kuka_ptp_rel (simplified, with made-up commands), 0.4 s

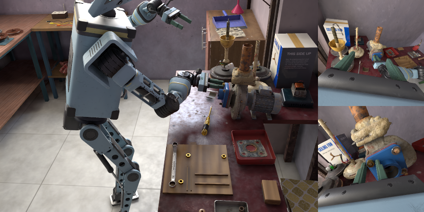R joints 56 5 -67 77 -45 -83 -81, 610 -74 902, 91 -38 -15, -41 -90 -17, 27. L joints 65 55 -28 130 -110 57 14, 491 166 1180, 64 -67 -39, -72 -69 0, 90. Torso joints 473. Base. Camera -49 -1456 1773, 18 82 -55, 97 -25 -6

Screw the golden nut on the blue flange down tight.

R: PTP_REL {A1 2.61, A2 0.99, A3 -4.02, A4 0.10, A5 3.58, A6 -2.26, A7 -19.42}
L: PTP_REL {A1 -0.05, A2 0.03, A3 0.01, A4 0.01, A5 0.01, A6 -0.03, A7 -0.01}
